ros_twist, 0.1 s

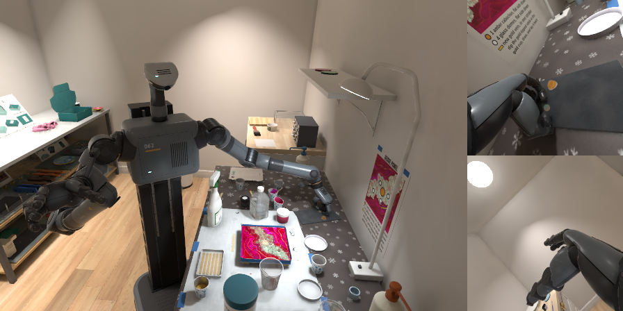R 561 -311 551, 95 32 7, 29 -92 26, 96, tips 17 -13 122, 29 106 123, 6 107 125, -18 107 121. L 296 756 4, -3 1 -100, -97 -24 2, 11, tips 17 -27 107, 26 -66 109, 6 -44 75, -13 -40 67. Base. Camera 1122 -243 881, -80 44 -42, 47 88 2

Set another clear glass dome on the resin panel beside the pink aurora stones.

right_twist: {linear: {x: 0.000, y: 0.000, z: 0.000}, angular: {x: 0.00, y: 0.00, z: 0.00}}
right_gripper: {position: 0.096}
right_thumb: {thumb_x: 0.000, thumb_y: 0.000, thumb_z: 0.000}
right_index: {index_x: 0.000, index_y: 0.000, index_z: 0.000}
right_middle: {middle_x: 0.000, middle_y: 0.000, middle_z: 0.000}
right_ring: {ring_x: 0.000, ring_y: 0.000, ring_z: 0.000}
left_twist: {linear: {x: 0.000, y: 0.001, z: -0.013}, angular: {x: 0.00, y: 0.00, z: 0.00}}
left_gripper: {position: 0.011}
left_thumb: {thumb_x: 0.000, thumb_y: 0.000, thumb_z: 0.000}
left_index: {index_x: 0.000, index_y: 0.000, index_z: 0.000}
left_middle: {middle_x: 0.000, middle_y: 0.000, middle_z: 0.000}
left_ring: {ring_x: 0.000, ring_y: 0.000, ring_z: 0.000}
cmd_vel: {linear: {x: 0.000, y: 0.000}, angular: {z: 0.00}}
